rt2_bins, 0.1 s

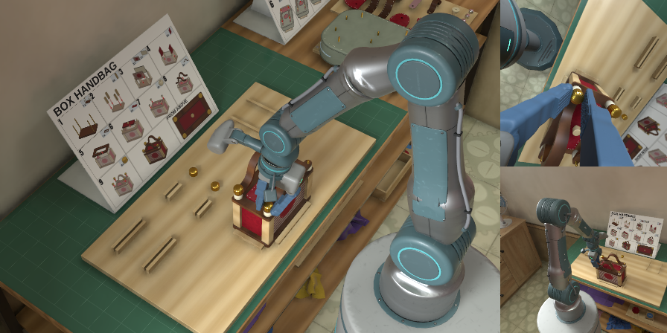R 383 80 163, 15 6 -99, 92 35 16, 20. Camera -260 774 1404, 45 -46 -76, -71 -70 0

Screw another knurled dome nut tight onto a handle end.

0 128 127 128 128 128 92 255
